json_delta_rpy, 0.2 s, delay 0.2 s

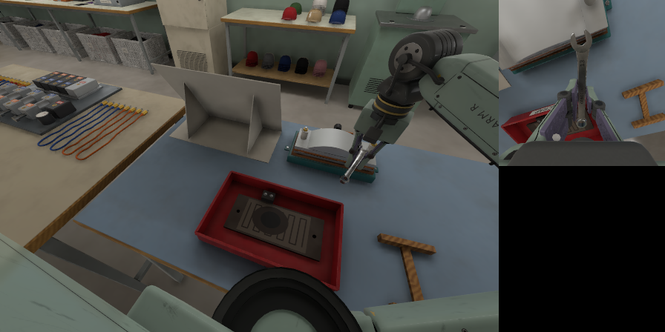R 651 -85 989, 0 1 -100, -29 -96 -1, 13. Base. Head 24 48. Camera 228 32 1344, 61 27 -74, 41 -91 0

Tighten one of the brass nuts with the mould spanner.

{"arm": {"position": {"x": 13.5, "y": -26.0, "z": -3.8}, "rotation": {"roll": 0.1, "pitch": -0.3, "yaw": 8.9}, "grip": 0.00}}
